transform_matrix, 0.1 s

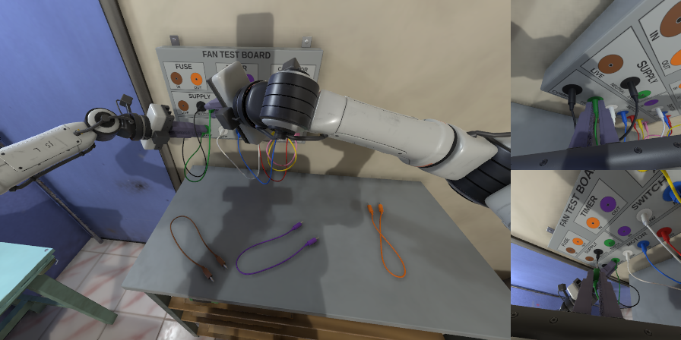R 583 98 332, 77 54 -34, -6 -47 -88, 11. L 711 180 206, 64 -65 -40, -6 -57 82, 11. Base. Head 0 40. Camera 156 0 504, 77 0 -64, 0 -100 0
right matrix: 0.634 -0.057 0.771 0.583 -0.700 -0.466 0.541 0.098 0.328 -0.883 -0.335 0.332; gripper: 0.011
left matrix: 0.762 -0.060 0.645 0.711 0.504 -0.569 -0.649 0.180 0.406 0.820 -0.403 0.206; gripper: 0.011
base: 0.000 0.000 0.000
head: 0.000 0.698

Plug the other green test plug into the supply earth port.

right matrix: 0.634 -0.057 0.771 0.582 -0.700 -0.465 0.541 0.099 0.328 -0.883 -0.335 0.333; gripper: 0.000
left matrix: 0.770 -0.058 0.635 0.709 0.498 -0.569 -0.655 0.180 0.399 0.821 -0.409 0.206; gripper: 0.026
